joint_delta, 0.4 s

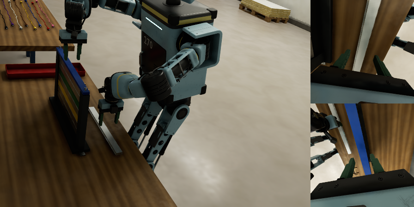R joints 112 8 -97 74 -77 88 -25, 497 -3 356, -2 1 -100, 100 -1 -2, 46. L joints 87 34 -115 112 65 -65 -2, 341 140 78, 0 0 -100, -100 -2 0, 70. Torso joints 504. Base. Camera 889 1297 946, -49 -72 -49, -87 46 20

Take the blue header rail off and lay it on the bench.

R487503492509485485500500 L481492496476487513495488 B500500500
